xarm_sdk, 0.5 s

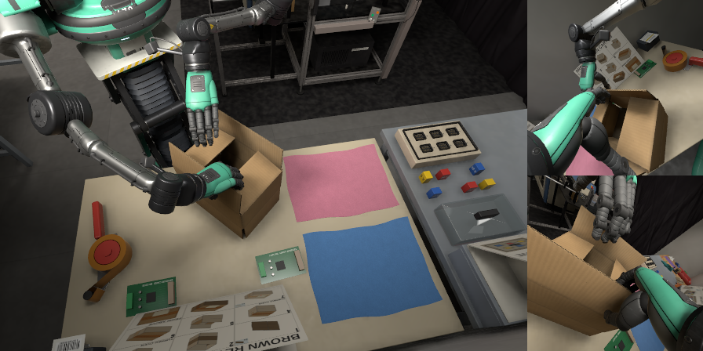R 551 -35 1035, -2 14 -99, -19 97 14, 38, tips 15 20 124, 21 73 125, 4 74 125, -13 74 122, -27 76 109. L 387 17 1106, 0 1 -100, -84 54 1, 96, tips 15 31 112, 21 -124 112, 4 -125 114, -13 -125 110, -29 -121 88. Base. Camera 906 -169 1711, -41 31 -86, 60 80 0
right.set_servo_cartesian([550.7, -35.2, 1035.0, 171.9, 0.2, -169.0])
right.set_gripper_position(338)
right.move_thumb(14.7, 20.4, 124.1)
right.move_index(20.9, 73.4, 125.4)
right.move_middle(3.6, 73.7, 125.1)
right.move_ring(-13.0, 74.1, 122.0)
right.move_little(-27.3, 75.8, 109.4)
left.set_servo_cartesian([386.9, 16.8, 1106.4, 179.7, 0.6, -122.8])
left.set_gripper_position(850)
left.move_thumb(15.0, 30.9, 111.6)
left.move_index(21.3, -124.0, 112.1)
left.move_middle(3.6, -124.6, 113.5)
left.move_ring(-12.5, -125.2, 109.6)
left.move_little(-29.4, -121.0, 88.3)
base.move(0.0, 0.0, 0.0)

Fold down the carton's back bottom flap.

right.set_servo_cartesian([550.8, -33.3, 1025.7, 168.4, 0.0, -170.2])
right.set_gripper_position(366)
right.move_thumb(14.7, 18.7, 124.0)
right.move_index(20.9, 75.0, 125.4)
right.move_middle(3.6, 75.2, 125.1)
right.move_ring(-12.9, 74.3, 122.0)
right.move_little(-27.3, 77.5, 109.4)
left.set_servo_cartesian([388.0, 16.4, 1105.8, 179.6, 0.1, -138.0])
left.move_thumb(14.9, 32.5, 109.9)
left.move_index(21.3, -126.4, 110.7)
left.move_middle(3.6, -127.2, 112.0)
left.move_ring(-12.5, -127.6, 107.2)
left.move_little(-29.4, -122.0, 87.3)
base.move(-0.1, 0.0, 0.0)
